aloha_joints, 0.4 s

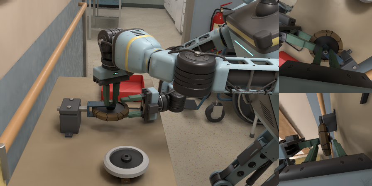R joints 84 20 -95 106 -36 -70 6, 559 35 71, 94 33 0, 0 -1 -100, 50. L joints 117 10 -88 64 89 -92 -4, 603 52 107, 0 0 -100, 85 53 1, 22. Torso joints 406. Base. Camera 588 984 580, -8 -90 -43, -100 6 6
[2.049, 0.174, -1.536, 1.110, 1.559, -1.611, -0.077, 0.20, 1.472, 0.349, -1.665, 1.850, -0.636, -1.225, 0.111, 0.45, 0.406, 0.000, 0.000, 0.000]

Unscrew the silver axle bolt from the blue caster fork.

[2.047, 0.177, -1.533, 1.120, 1.551, -1.609, -0.975, 0.20, 1.470, 0.349, -1.666, 1.849, -0.637, -1.224, 0.113, 0.45, 0.406, 0.000, 0.000, 0.000]
